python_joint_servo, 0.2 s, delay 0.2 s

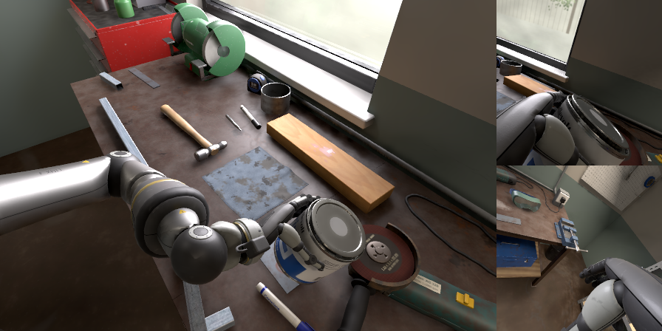R joints 101 74 -20 135 -92 107 -128, 526 -288 286, 0 0 -100, 100 0 0, 81, tips 13 -10 103, 18 89 104, 3 90 105, -11 90 102, -24 88 86. L joints 59 59 -26 122 -3 -87 139, 722 386 135, 88 -1 -47, -6 -99 -10, 81, tips 11 6 104, 16 -102 95, 2 -102 98, -11 -99 97, -24 -94 81. Torso joints 113. Camera 658 128 536, -14 70 -70, 98 18 -2
right.servo_j([1.767, 1.295, -0.348, 2.362, -1.611, 1.869, -2.239])
right.gripper.move(0.081)
right.move_thumb(0.013, -0.010, 0.103)
right.move_index(0.018, 0.089, 0.104)
right.move_middle(0.003, 0.090, 0.105)
right.move_ring(-0.011, 0.090, 0.102)
right.move_little(-0.024, 0.088, 0.086)
left.servo_j([1.028, 1.026, -0.452, 2.131, -0.057, -1.512, 2.429])
left.gripper.move(0.081)
left.move_thumb(0.011, 0.006, 0.104)
left.move_index(0.016, -0.102, 0.095)
left.move_middle(0.002, -0.102, 0.098)
left.move_ring(-0.011, -0.099, 0.097)
left.move_little(-0.024, -0.094, 0.081)
torso.move(0.113)

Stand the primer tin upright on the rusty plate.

right.servo_j([1.768, 1.290, -0.353, 2.359, -1.616, 1.871, -2.240])
left.servo_j([1.031, 0.998, -0.471, 2.121, -0.066, -1.488, 2.418])
left.move_thumb(0.015, -0.037, 0.102)
left.move_index(0.016, -0.085, 0.101)
left.move_middle(0.003, -0.088, 0.101)
left.move_ring(-0.010, -0.093, 0.100)
left.move_little(-0.024, -0.095, 0.080)
